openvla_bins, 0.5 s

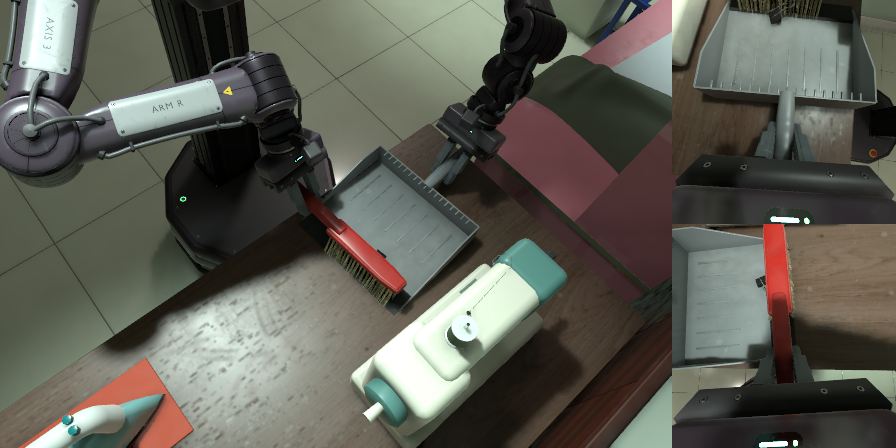R -47 -37 938, 27 71 65, -71 60 -37, 22. L 204 -97 1014, -39 70 60, -70 -65 30, 22. Camera 870, 6 -47 -88

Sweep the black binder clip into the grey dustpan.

168 100 145 128 128 128 0 129 128 128 128 128 128 1
